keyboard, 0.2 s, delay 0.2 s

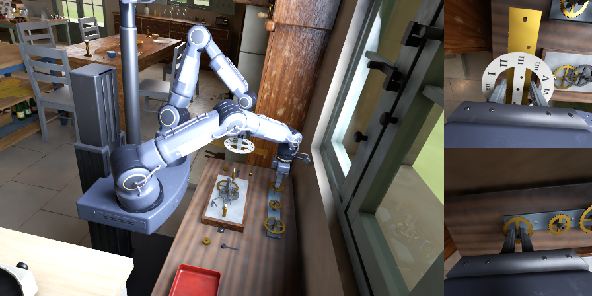R 317 676 922, 0 100 0, -18 0 -98, 12. L 150 599 1072, 0 100 0, -18 0 -98, 48. Base. Camera 750, 6 50 87, 99 -12 0

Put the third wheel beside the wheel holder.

R> a1 f4 s1 x12 L> x10
